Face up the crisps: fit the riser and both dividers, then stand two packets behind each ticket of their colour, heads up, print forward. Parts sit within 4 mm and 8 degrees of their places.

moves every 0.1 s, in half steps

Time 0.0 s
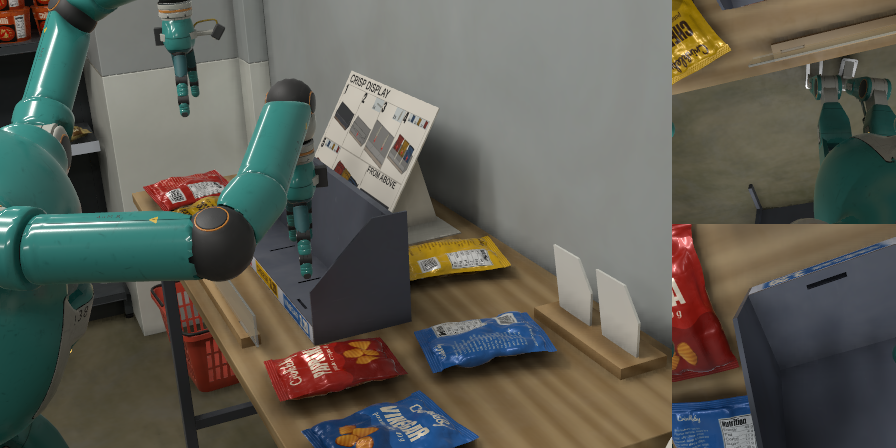C521 R475642578500600500490500600126t500425646i512574647m488574647e453610512 L422597659500600500510500401126t500575645i512426647m488426647e364561701

hold
R500490500 L498492499e492490497
R500470500500500497500e492484507 L496474499500500497500e480464489
R497448500501500496500e484468510 L493454499e468438482
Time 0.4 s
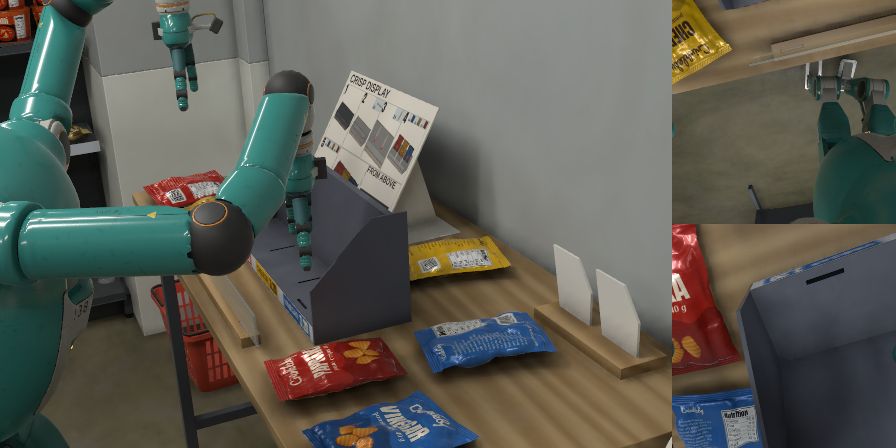C521 R475637578501600500490500600126t500425646i512574647m488574647e452609513 L421593659502600500510500401126t500575645i512426647m488426647e362558700

R497440500e479456511 L493444499500500497500e464422474
R497446500e474456513 L496448499e468422470
R500458500e472460513 L500458500e472422468
R503480500e467470512 L506476502500500503500e477424464
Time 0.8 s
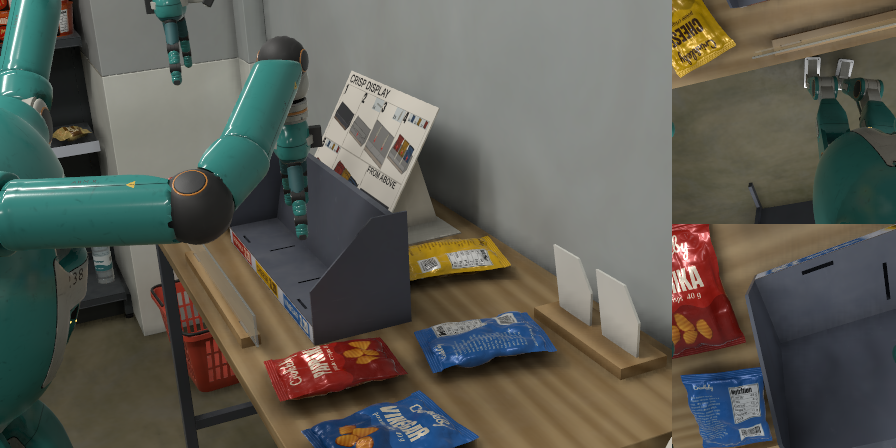C521 R475626578502600501490499600126t500425646i512574647m488574647e447599515 L421582659502600500510500401126t500575645i512426647m488426647e355542694

R503506500499500504500e473492512 L512496502499500504500e491446470
R502516501e488508508 L510508500
R502514501
hold
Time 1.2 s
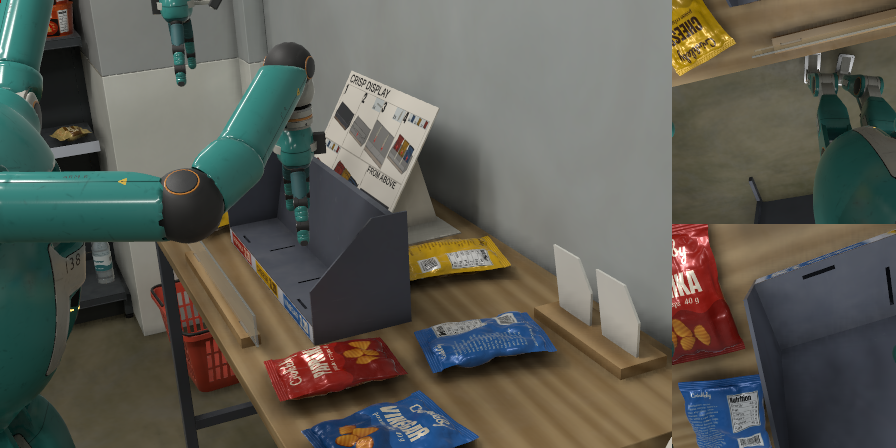C521 R475629578499600500490500600126t500425646i512574647m488574647e444599517 L422583659500600500510500401126t500575645i512426647m488426647e354535690

hold
hold
L499498502
L499498507501496498500
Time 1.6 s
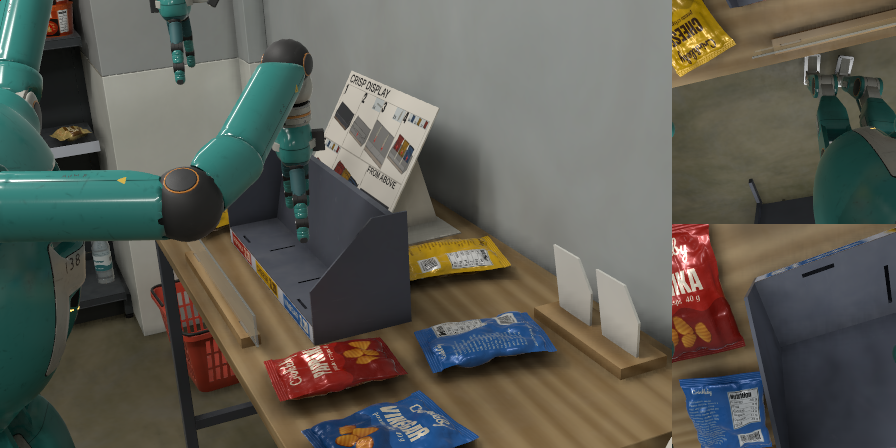C521 R475628578500600500490500600126t500425646i512574647m488574647e444598517 L422582660501600500511500401126t500575645i512426647m488426647e354535690

L499496514501488498500
L495496522502482497500
L493494528502478494500
L493494535502472494500e474510513
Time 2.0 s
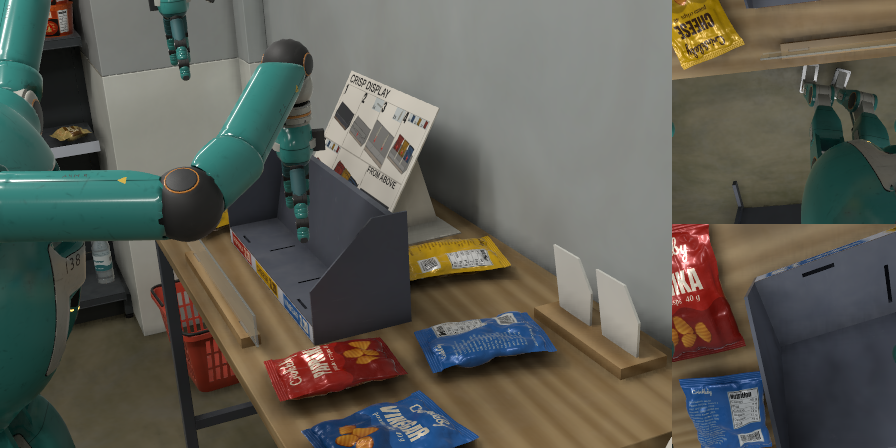C521 R475628578500600500490500600126t500425646i512574647m488574647e444598517 L421581665504600501525500403126t500575645i512426647m488426647e351536692

L492496542501466493500e472510513
L491496544502460491500
L490498548500458490500
L490504551499454492500
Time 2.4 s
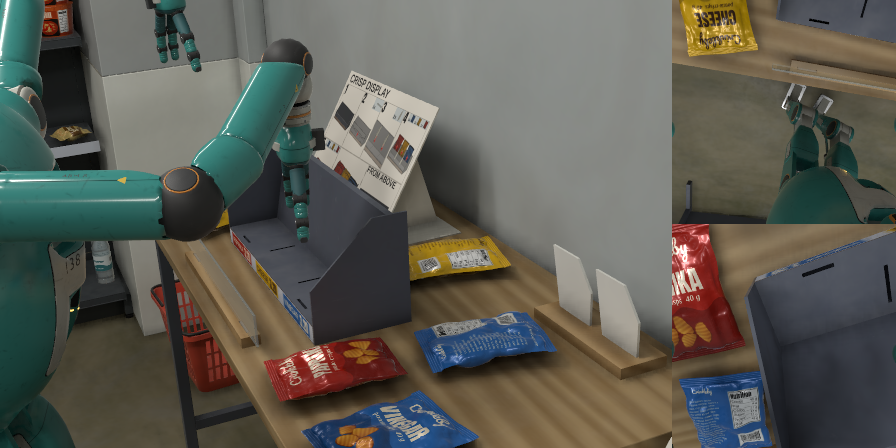C521 R475628578500600500490500600126t500425646i512574647m488574647e444598517 L419581675510599503553497415126t500575645i512426647m488426647e345540696

L490506551499452492500e474526523
L492508549496450492500
L494512546496448492500
L496518543496448492500e486536527
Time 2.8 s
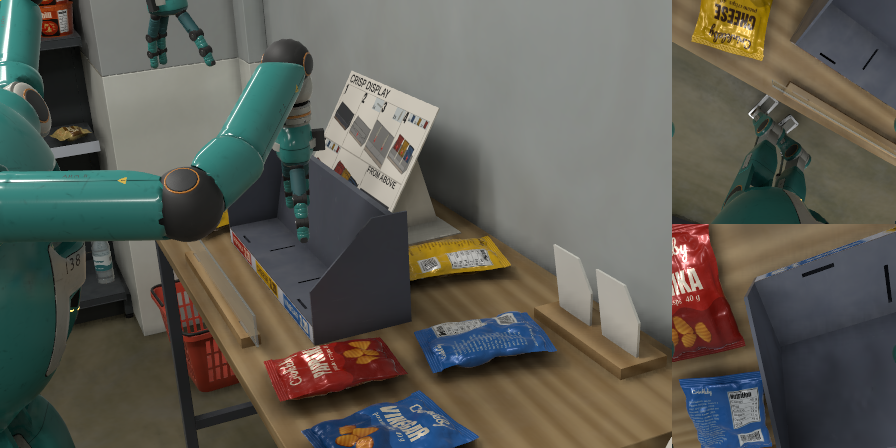C521 R475628578500600500490500600126t500425646i512574647m488574647e444598517 L417583686515599505580491441126t500575645i512426647m488426647e341547702

L499522537495450493500e494542531
L502524532492450494500e500542528
L507526526494450495500e506538525
L512526520495454493500e513536523
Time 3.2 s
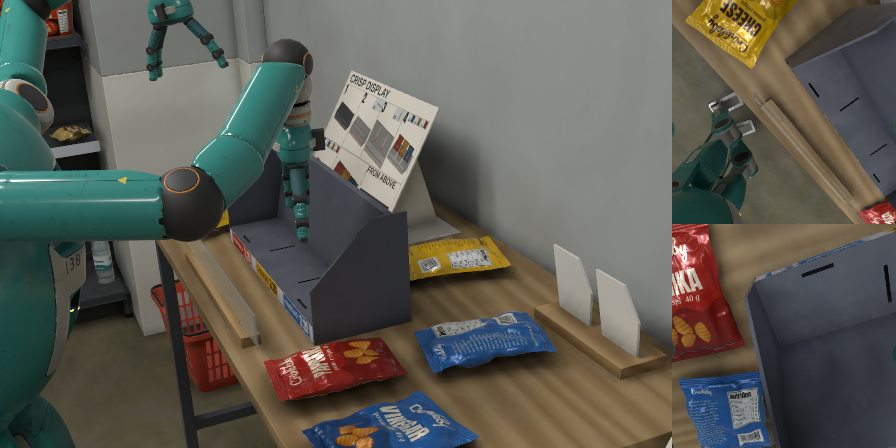C521 R475628578500600500490500600126t500425646i512574647m488574647e444598517 L418589693517598505596484475126t500575645i512426647m488426647e340556708

L516524512497456495500e517534521
L518522506497458495500e524532519
L522522502497462495500e528530517
L524518499498466496500
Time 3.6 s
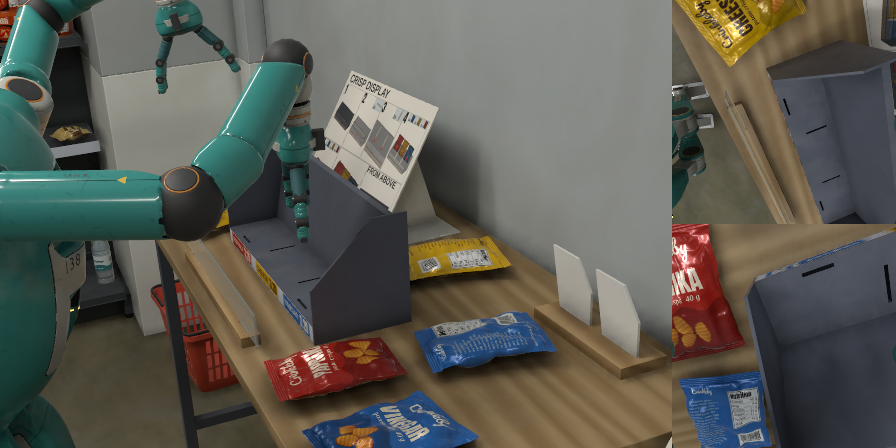C521 R475628578500600500490500600126t500425646i512574647m488574647e444598517 L423594694520598508598480506126t500575645i512426647m488426647e344563712

L522516495498468496500
L522512492501470496500
L521508489502472494500
L521506489502476494500e526508503
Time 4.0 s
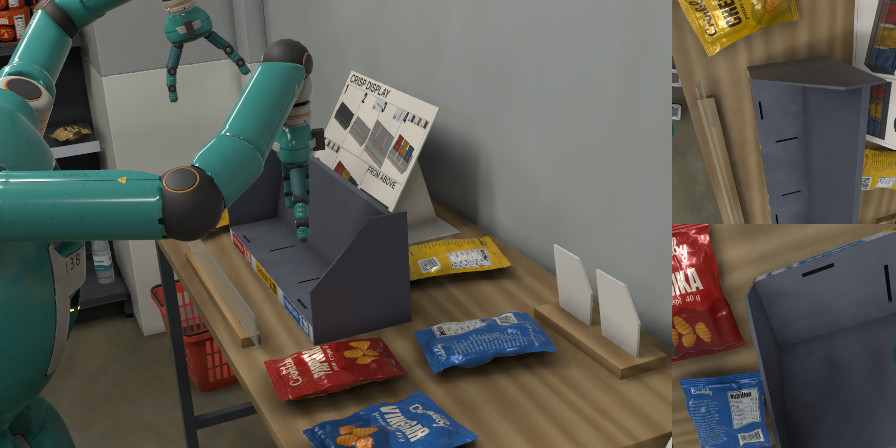C521 R475628578500600500490500600126t500425646i512574647m488574647e444598517 L427596692521597512594477527126t500575645i512426647m488426647e351566714

L517504491501480496500e520502501
L516500490502484494500e518500499
L513502493501486496500e516500500
L509500495501490496500e511498499
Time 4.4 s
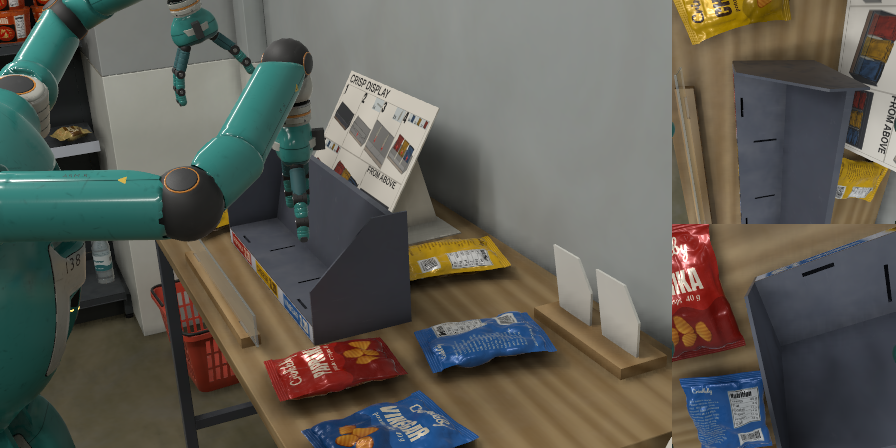C521 R475628578500600500490500600126t500425646i512574647m488574647e444598517 L431597691522596516589473537126t500575645i512426647m488426647e355566714

L505500497501494498500e507496498
Le506500499
L501500498
hold
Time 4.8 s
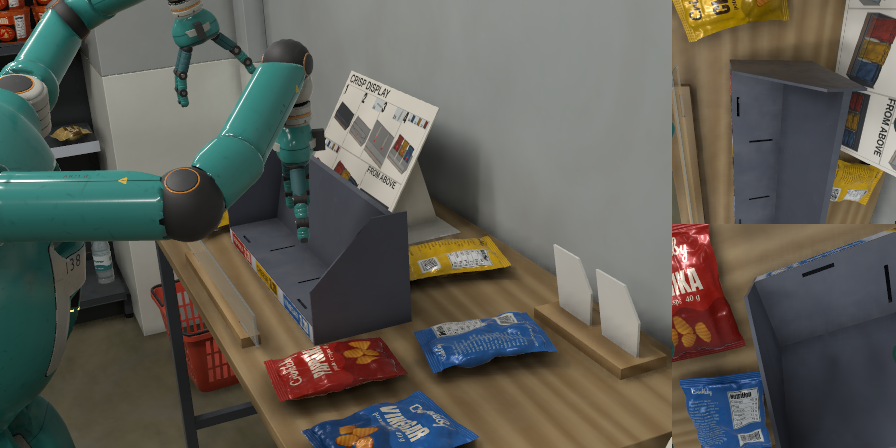C521 R475628578500600500490500600126t500425646i512574647m488574647e444598517 L431597691522596517588473539126t500575645i512426647m488426647e357566714

hold
hold
L501512483499500502500t500493500i500507500m500507500
L501524460496500505500t500488500i500512500m500512500
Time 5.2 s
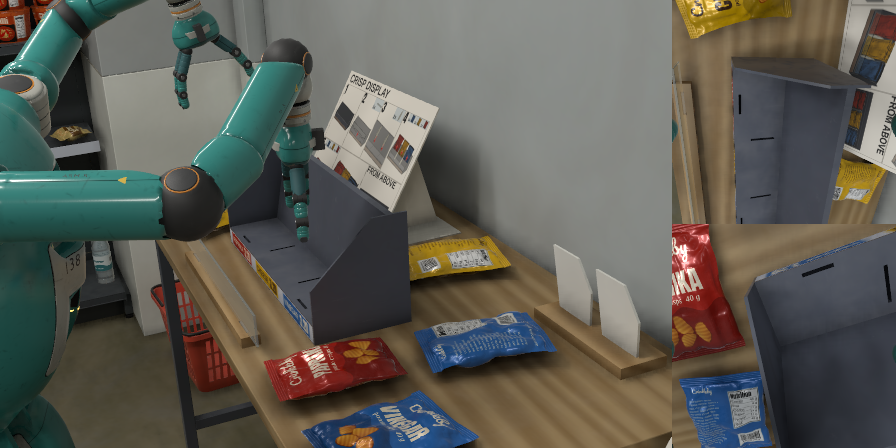C521 R475628578500600500490500600126t500425646i512574647m488574647e444598517 L431599688521596516588474539124t500571646i512430647m488430647e357566714

L501538437497500508500t500489500i500511500m500511500
L501548422495502509500t500491500i500511500m500511500
L502558407491502511500t500493500i500511500m500511500
L502562397490502513500t500494500i500511500m500511500e578516485
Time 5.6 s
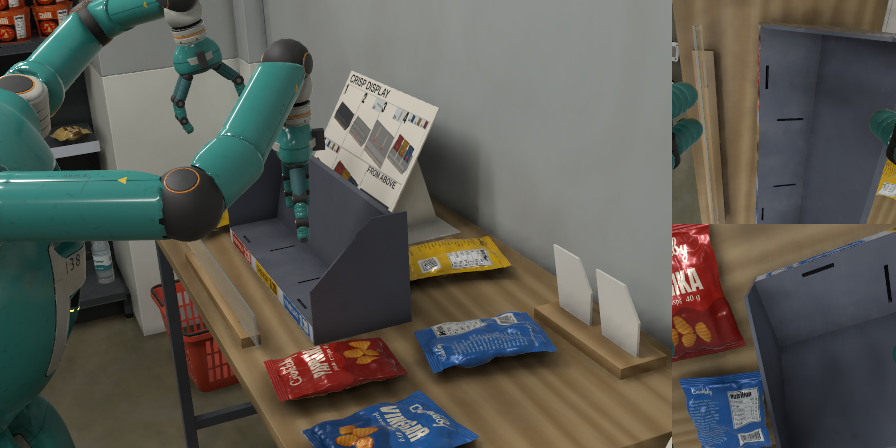C521 R475628578500600500490500600126t500425646i512574647m488574647e444598517 L432610670514598511590482539097t500559646i512445647m488445647e369569713

L502564394493502512500t500494500i500511500m500511500
L502562394493502512500t500494500i500511500m500511500
L502566394490502513500t500493500i500511500m500511500
L501564396490502513500t500492500i500511500m500511500
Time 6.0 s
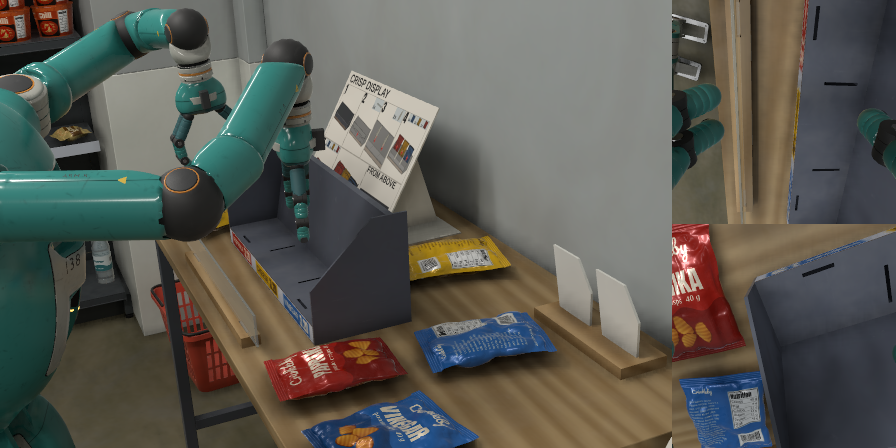C521 R475628578500600500490500600126t500425646i512574647m488574647e444598517 L433624647505600506592493539077t500552646i512458647m488458647e389575707

L502562394490502513500t500491500i500511500m500511500
L502562397491502511500t500491500i500505500m500505500
L503558406491502511500t500491500i500505500m500505500e572534445
L502550420493502509500t500491500
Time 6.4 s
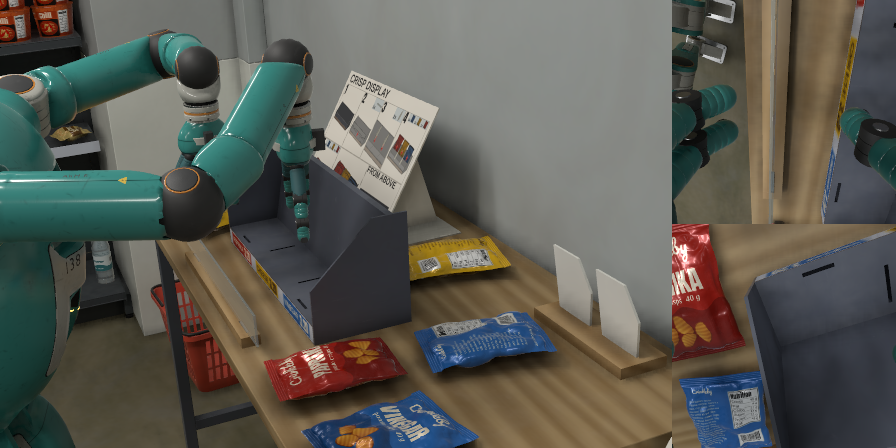C521 R475628578500600500490500600126t500425646i512574647m488574647e444598517 L433637625496600500593503538058t500541646i512465647m488465647e407583696

L501538437495502506500t500497499i500504499m500504499
L499524456496500505500t500486497i500512497m500512497
L500512477496500502500t500497500i500502500m500502500
Lt500486498i500507499m500507499
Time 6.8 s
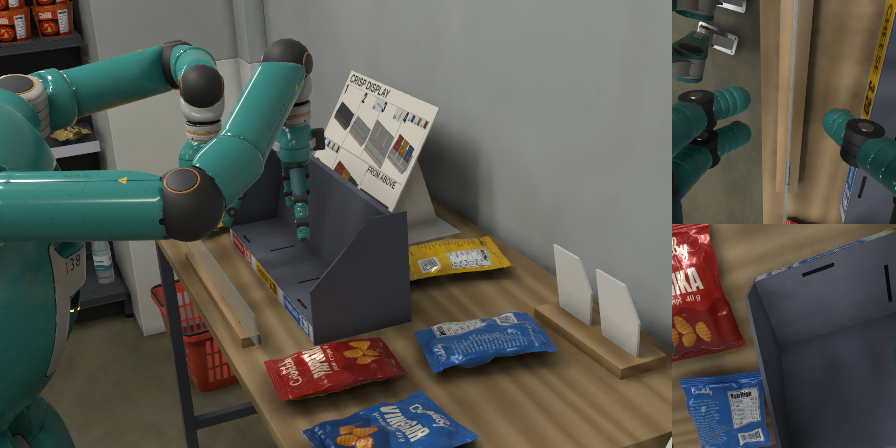C521 R475628578500600500490500600126t500425646i512574647m488574647e444598517 L434642617494600498593507537043t500532645i512472646m488472646e414588689

Lt500503501i500494501m500494501
hold
L500502500
Lt500498500i500502500m500502500
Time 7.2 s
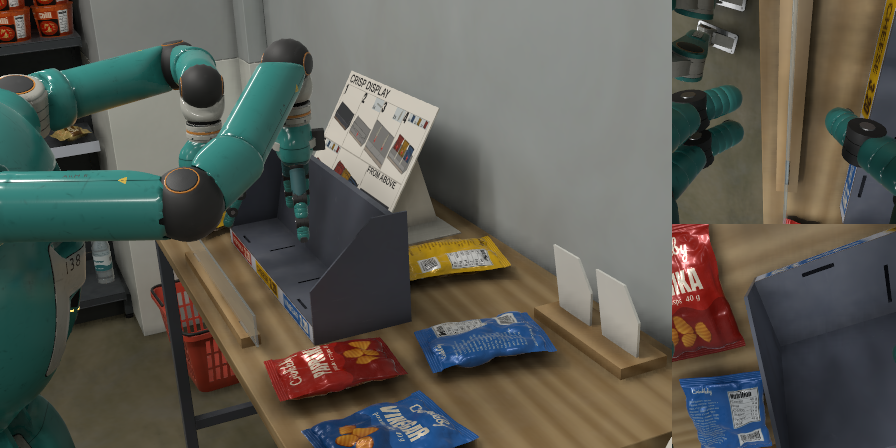C521 R475628578500600500490500600126t500425646i512574647m488574647e444598517 L434642617494600497593507537048t500533645i512468646m488468646e414588689

L500518500t500495500i500504500m500504500
L502538501500498500500
L502554501t500495500i500504500m500504500
L502560501500498500500t500495500i500504500m500504500
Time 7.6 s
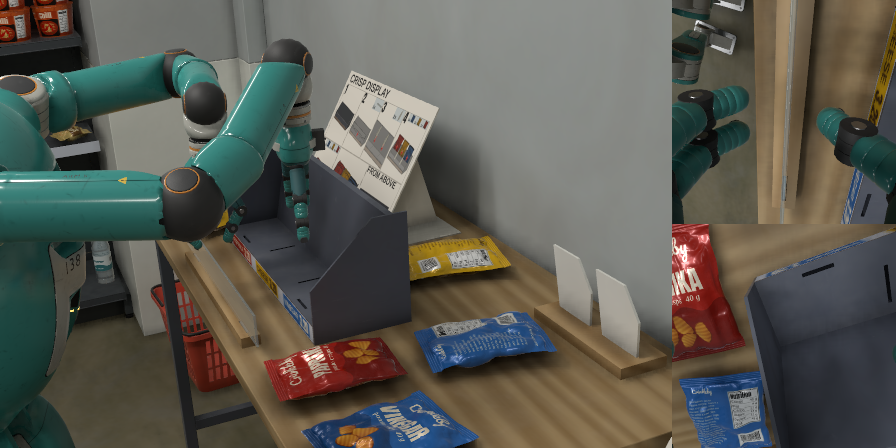C521 R475628578500600500490500600126t500425646i512574647m488574647e444598517 L434651617494600498592507538038t500527645i512473646m488473646e414592689

L502558501t500495500i500504500m500504500
L500552500t500495500i500504500m500504500
L500548500t500495500i500504500m500504500
L500542500t500495500i500504500m500504500
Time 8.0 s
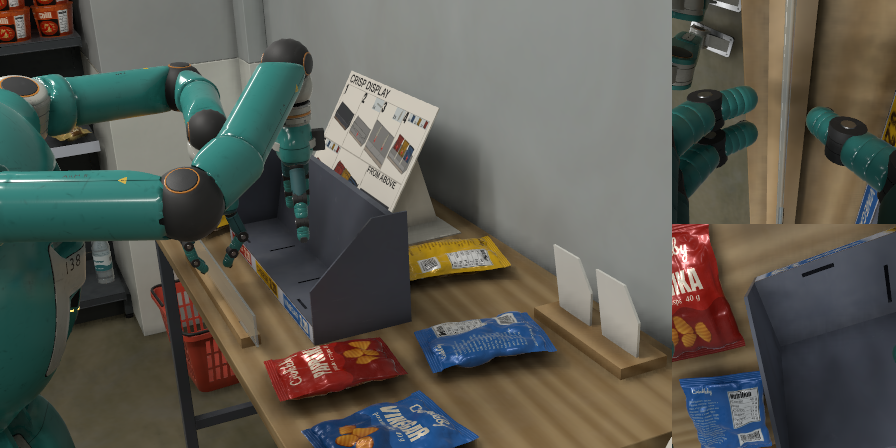C521 R475628578500600500490500600126t500425646i512574647m488574647e444598517 L434662618494600498592507538027t500521645i512477646m488477646e414599689

L500528500t500495500i500504500m500504500
Lt500495500i500504500m500504500
Lt500495500i500504500m500504500
Lt500495500i500504500m500504500
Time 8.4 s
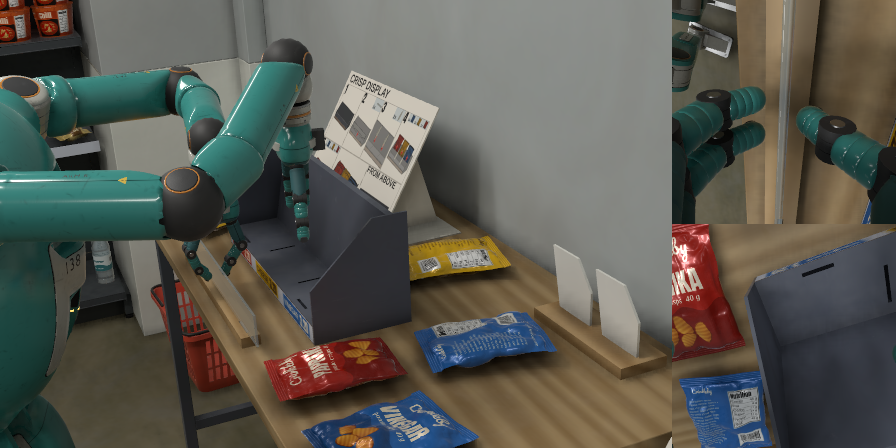C521 R475628578500600500490500600126t500425646i512574647m488574647e444598517 L434664618494600498592507538016t500515645i512482646m488482646e413601689

Lt500495500i500504500m500504500
Lt500495500i500504500m500504500
Lt500495500i500504500m500504500
Lt500495500i500504500m500504500
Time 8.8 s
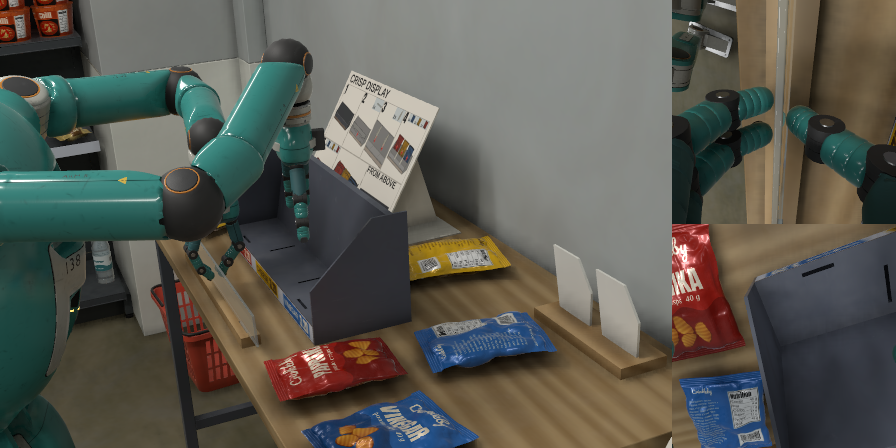C521 R475628578500600500490500600126t500425646i512574647m488574647e444598517 L434664618494600498592507538006t500509645i512486646m488486646e413601689

Lt500495500i500504500m500504500
Li500504500m500504500
Lt500501500i500499500m500501500
Lt500490495i500507497m500507497
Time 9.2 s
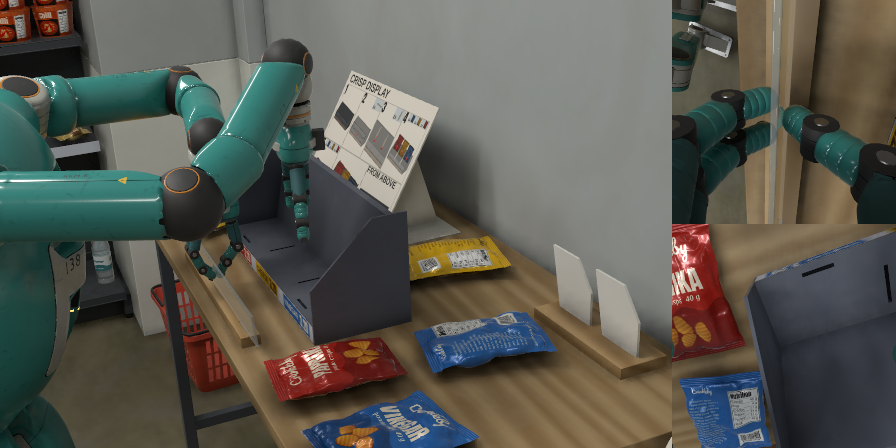C521 R475628578500600500490500600126t500425646i512574647m488574647e444598517 L434664618494600498592507538002t500508646i512488647m488489647e413601689

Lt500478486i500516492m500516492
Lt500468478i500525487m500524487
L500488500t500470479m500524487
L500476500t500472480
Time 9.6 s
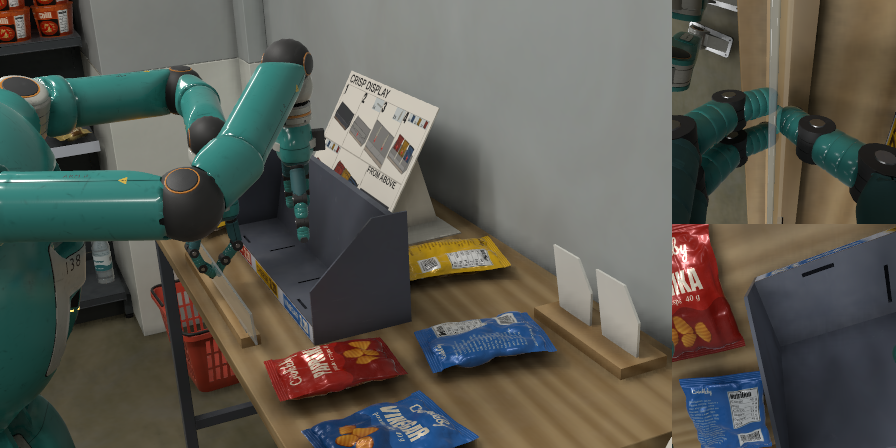C521 R475628578500600500490500600126t500425646i512574647m488574647e444598517 L434663618494600498592507538000t500504644i512490646m488490646e413600689

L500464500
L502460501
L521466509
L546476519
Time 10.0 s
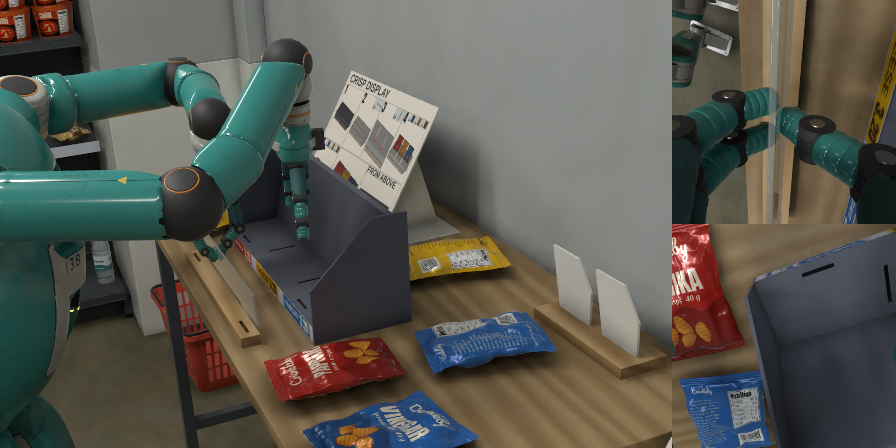C521 R475628578500600500490500600126t500425646i512574647m488574647e444598517 L437656619494600498592507538000t500504644i512490646m488490646e413596689

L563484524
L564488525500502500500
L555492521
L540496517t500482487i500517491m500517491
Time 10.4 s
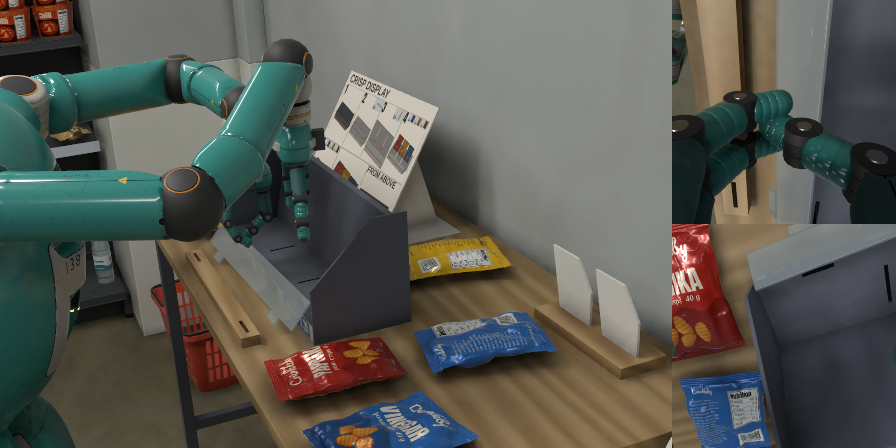C521 R475628578500600500490500600126t500425646i512574647m488574647e444598517 L449653624493600497592507538000t500495639i512497643m488496643e414595689

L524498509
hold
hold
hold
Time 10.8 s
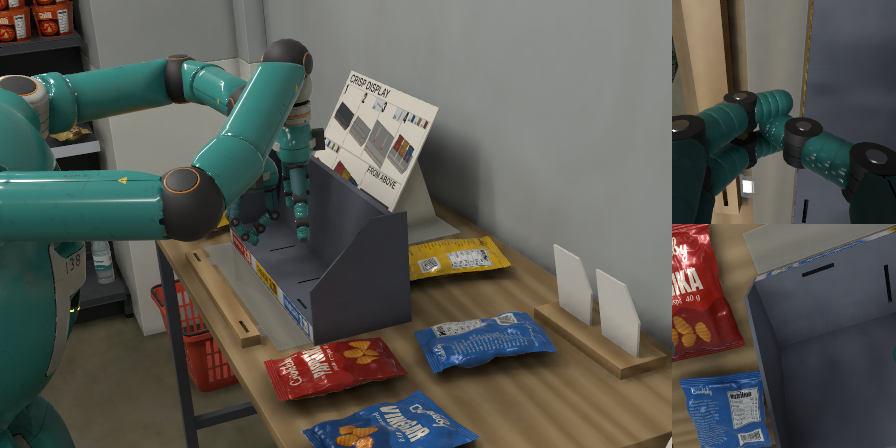C521 R475628578500600500490500600126t500425646i512574647m488574647e444598517 L451653625494600498592507538000t500495639i512497643m488497643e414595688

hold
R495504506501492498500t500506500i500494500m500494500e501492493 L496502505500506500500t500486489i500513493m500513493
R491508511504484498500t500512500i500488500m500488500e500486487 L493504509502514501500t500510503i500492503m500492503
R489508514505480497500t500511500i500489500m500489500e498484486 L491504511502516501500t500541509i500467507m500467507
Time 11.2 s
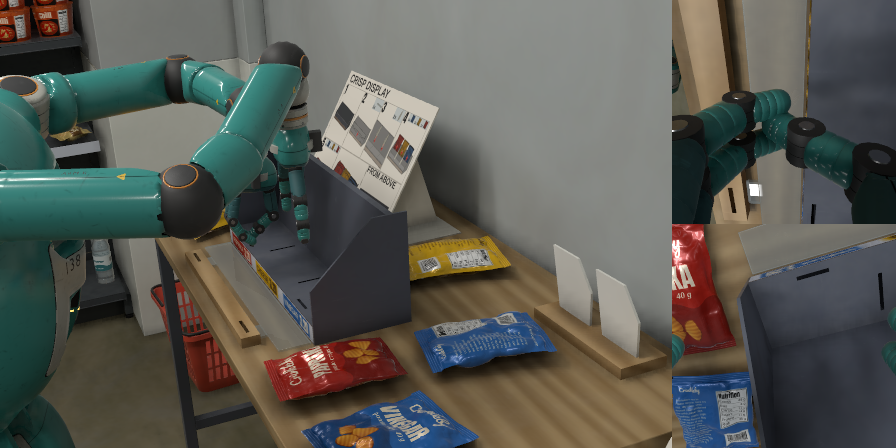C521 R474629580501600502483498599114t500434646i512565647m488565647e444597516 L450653626493600499595507531000t500498640i512494644m488494644e414595689

R488508516505478497500t500509499i500490499m500490499e498484486 L490504510501516498500t500564506i500448505m500448505
R484514520507474495500t500507500i500489500m500489500e500486487 L487508513503520500500t500554503i500456502m500456502
R480518525508468493500t500506500i500489500m500489500e500490487 L485510519503524502500t500531497i500471497m500471497
R479516527508464493500t500506500i500488500m500488500e499498492 L485506519502528501500
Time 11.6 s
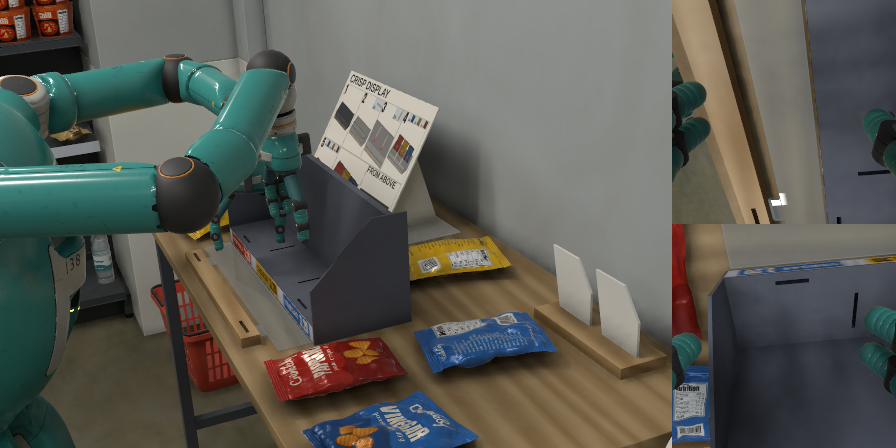C521 R470632585505600507462495592092t500443646i512552647m488552647e444594513 L447655629493600501598507516096t500558646i512445648m488445648e412595691

R476518530508462493500t500507500i500489500m500489500 L482506519502530501500
R475520531507460491500t500507500i500489500m500489500 L481508521504530501500t500501500i500498499m500498499
R475520531509458489500t500508500i500488500m500488500 L480510522504532501500i500500499m500500499
R474522533507458488500t500509500i500488500m500488500 L480510525503536502500
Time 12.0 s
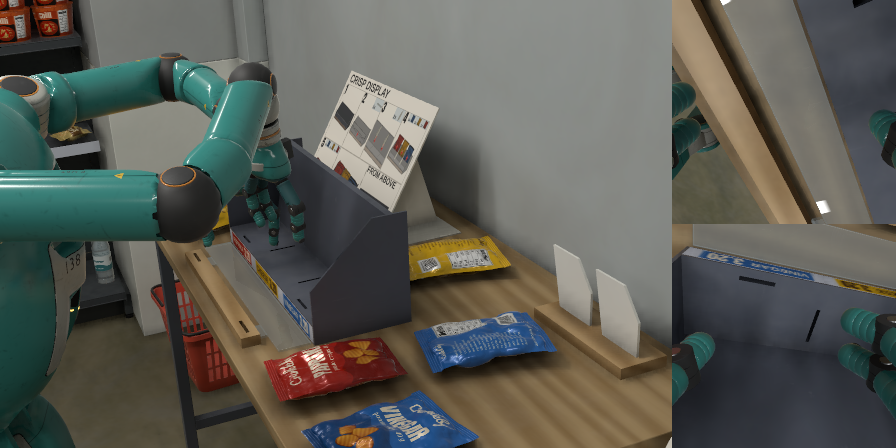C521 R465636591508598515436494576070t500451646i512538647m488538647e444597513 L443657634493600505599508492101t500560645i512442647m488442647e409595694

R474522533507458488500t500509500i500488500m500488500 L480510525503536502500
R473520534506456487500t500509500i500488500m500488500 L477510525505536504500e487492513
R474520533506458487500t500509500i500489500m500489500 L477510525503536505500
R474522533507458485500t500512500i500494500m500494500 L479510524503538505500
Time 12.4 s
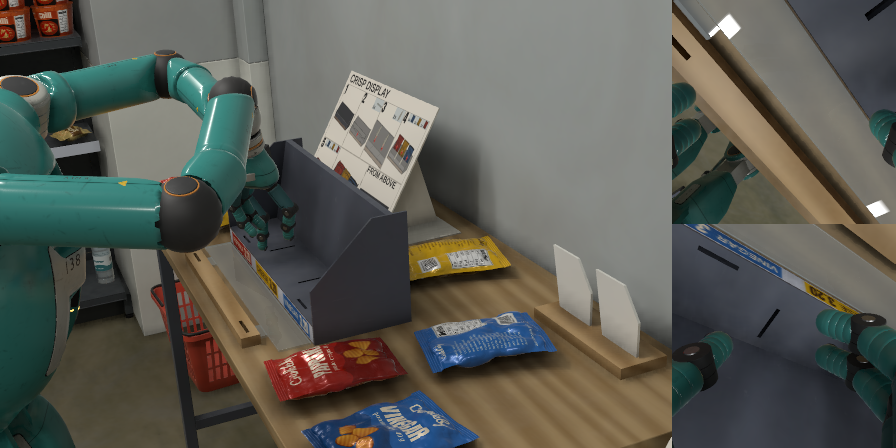C521 R459640599513597523415499552046t500462646i512525647m488525647e443601514 L438659640492599510593511466101t500560645i512442646m488442646e406594697

R474522533505458484500t500512500i500496500m500496500 L480510525503538505500
R474522533505458484500t500512500 L480510525503536505500
R474520533504460482500t500504499i500495499m500495499 L479510524503536505500
R474522533505460481500t500513495i500488496m500488496 L477510525503536505500
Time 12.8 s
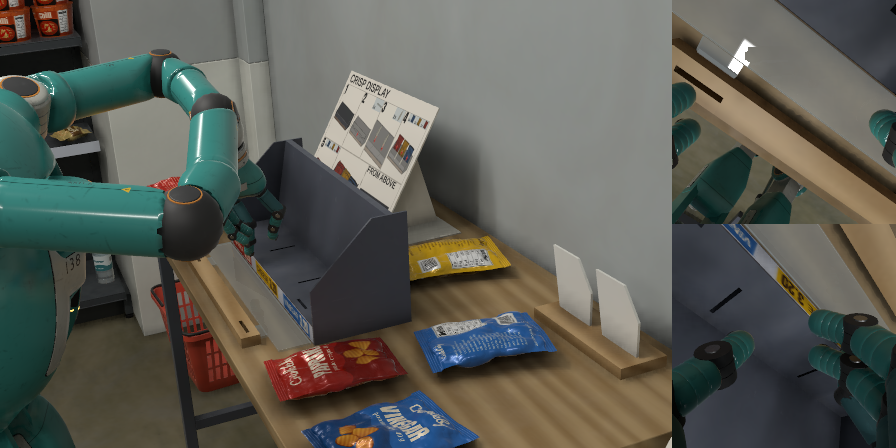C521 R454645607517594530403510523030t500474645i512521646m488521646e443604515 L434661645491599515579516441101t500560645i512442646m488442646e403594700

R474520533505460481500t500505499i500497499m500497499 L480510525503536505500
R474522533503460480500t500513497i500493498m500493498 L480510525502534507500
R474522533502460478500t500497502i500506502m500506502 L480510522502532507500
R476520530501464480500i500506502m500506502 L481510521503530505500
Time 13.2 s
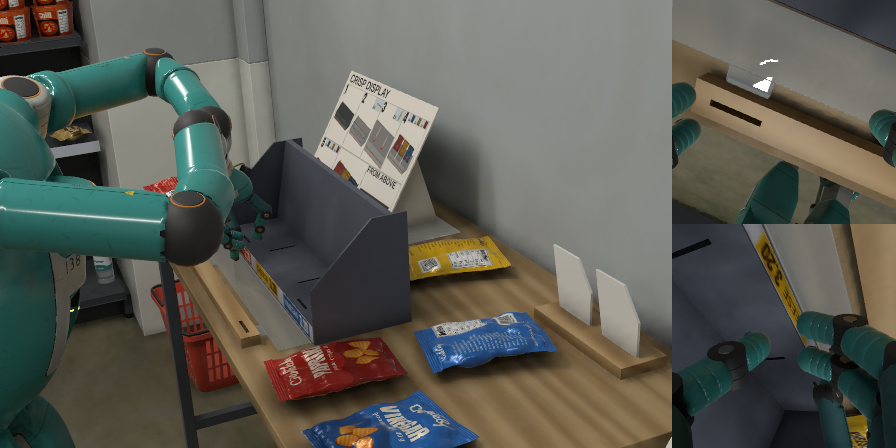C521 R449649613521590537403523498015t500483643i512515645m488515645e443607518 L430663650491598518564520425101t500560645i512442646m488442646e399593703

R479518527502468481500 L484508518503528505500
R480516528502468481500t500497501 L485506516502526507500
R480516525501470483500 L488506516502522507500
R484512520501476486500 L489506514502518504500
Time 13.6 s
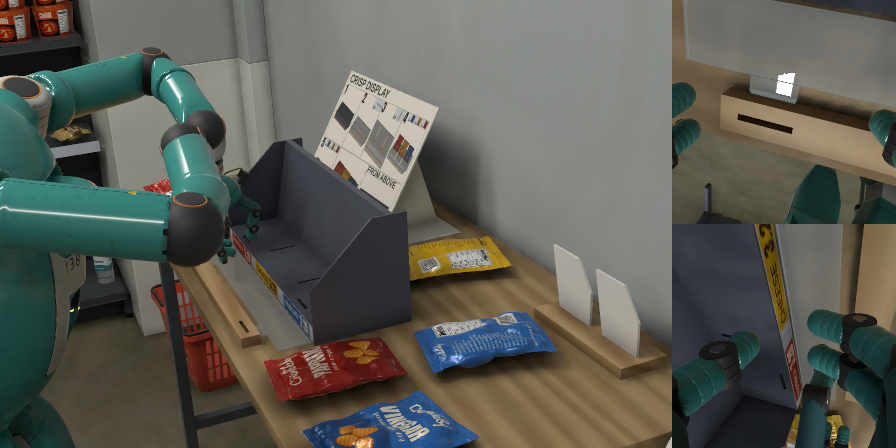C521 R444653620524587544411538473027t500477645i512522647m488522647e443608520 L426665654490597522545524414101t500560645i512442646m488442646e397593704

R488510516502482488500 L491506511500516503500
R490510513500486490500 L493506509500514503500
R491508511499488492500 L494506508502512504500
R495504506499492494500 L496502505
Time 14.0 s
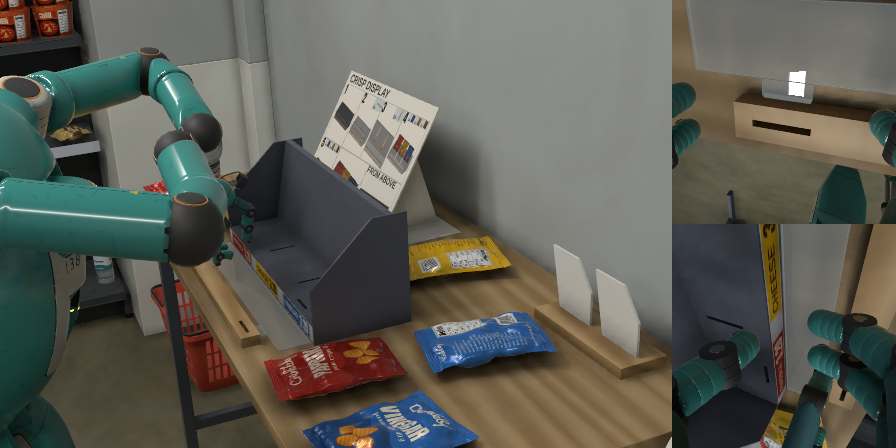C521 R442655622525585546417544464028t500477645i512522647m488522647e442609522 L425666656490597524536526410101t500560645i512442646m488442646e396593705

L499500502500502500500
hold
hold
L500508500
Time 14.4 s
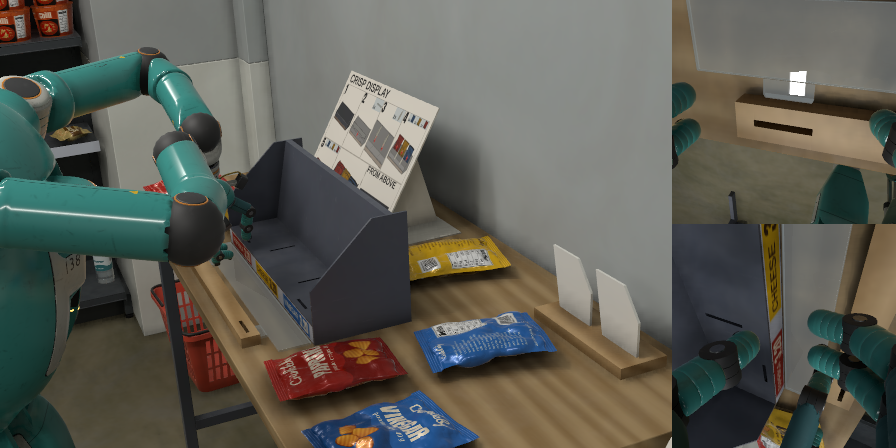C521 R442655622525585547418544464028t500477645i512522647m488522647e442609522 L425666656491597524536526410101t500560645i512442646m488442646e395593706

L500516503
L500520503
L502520501
L500520500
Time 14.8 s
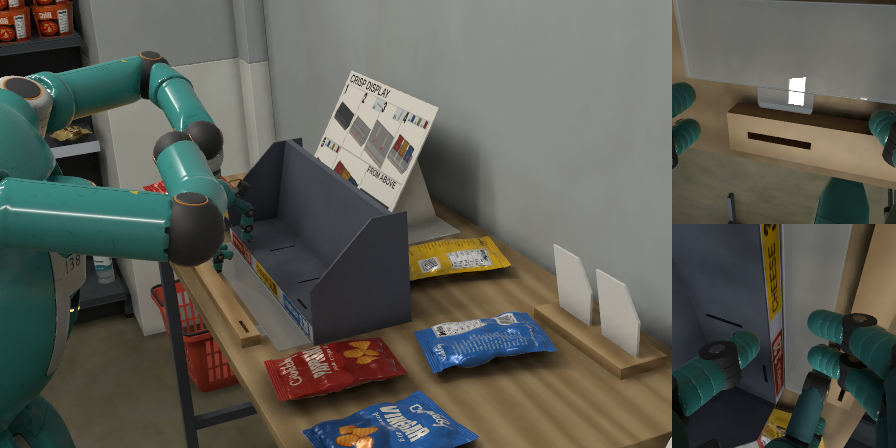C521 R442655622525585547418544464028t500477645i512522647m488522647e442609522 L425670657490597524536526410101t500560645i512442646m488442646e395595705

L498516499t500499500
L498510499
L500508500
L502506501e504496498
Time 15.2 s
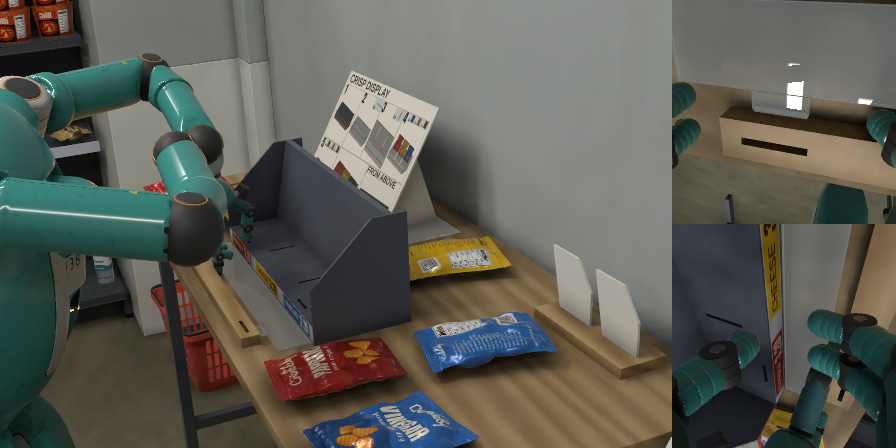C521 R442655622525585547418544464028t500477645i512522647m488522647e442609522 L425672656491597523536525410099t500558645i512442646m488442646e395596705

L503506502t500501501
L505506504
L506506505
hold
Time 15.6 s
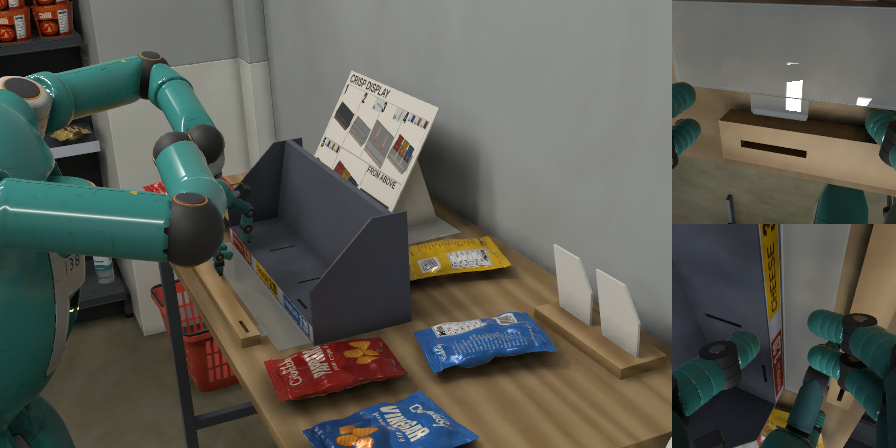C521 R441655622525585547418544464028t500477645i512522647m488522647e442609522 L425672656491597523535524410099t500558646i512442646m488442646e395595705

L505506504t500502500
hold
Lt500503500
hold
L502502504t500503500
L503500502
L505500504
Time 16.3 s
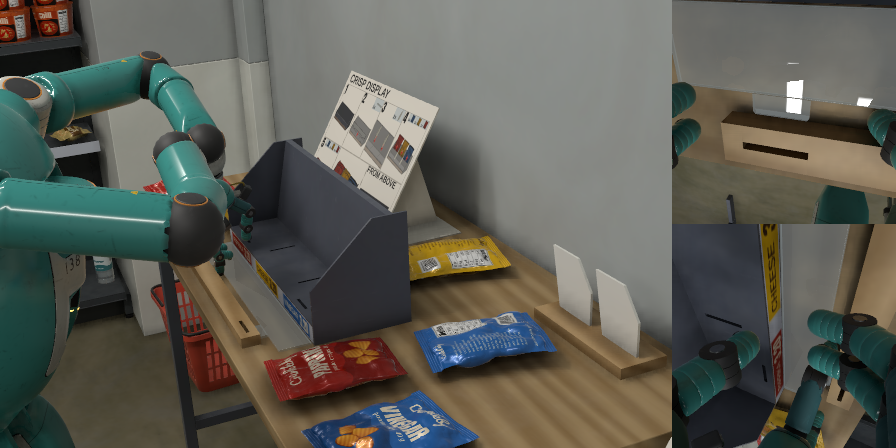C521 R442655622525585547418544464028t500477645i512522647m488522647e442609522 L426671657491597523535525410100t500559646i512442646m488442646e396595705

hold
L503502502
hold
Lt500501499
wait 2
L504500501
Lt500499500
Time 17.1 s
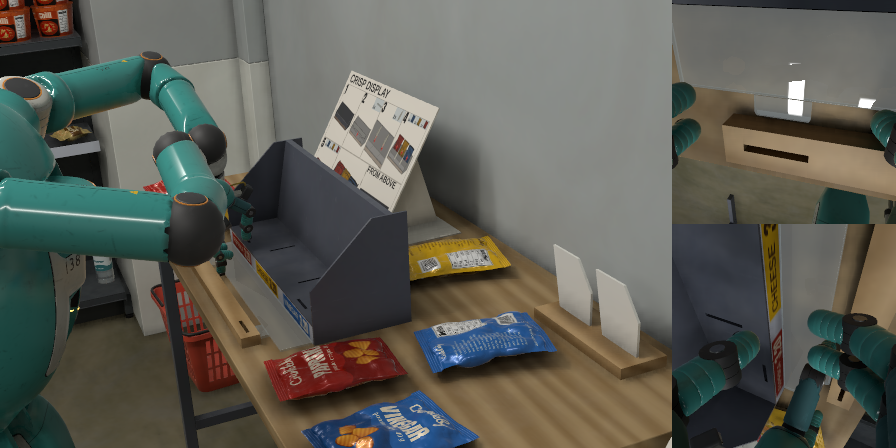C521 R442655622525585547418544464028t500477645i512522647m488522647e442609522 L426671657490597524535525410101t500560645i512442646m488442646e396595705

L506498502
L506494502
L506490502
L506488502t500499501
